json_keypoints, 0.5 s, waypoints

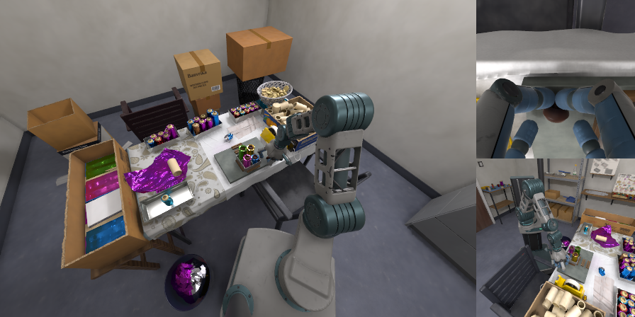R 564 184 39, 15 17 -97, -7 99 16, 38, tips 0 -14 156, 13 0 155, 0 43 157, -43 0 157. Base. Head 19 54. Camera 9 186 766, 56 19 -81, 32 -95 0
{"arm": {"points": [546.5, 164.4, 155.9, 566.2, 155.7, 34.4, 562.4, 213.1, 43.6], "thumb": [0.0, -14.4, 155.8], "index": [12.9, 0.0, 155.1], "middle": [0.0, 42.9, 157.2], "ring": [-43.0, 0.0, 157.3]}, "base": [0.0, 0.0, 0.000], "head": [0.323, 0.945]}

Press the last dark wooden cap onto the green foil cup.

{"arm": {"points": [555.4, 174.6, 168.4, 575.2, 165.4, 46.8, 571.4, 223.9, 56.2], "thumb": [0.0, -15.1, 156.2], "index": [13.0, 0.0, 155.7], "middle": [0.0, 42.9, 156.8], "ring": [-42.7, 0.0, 157.2]}}
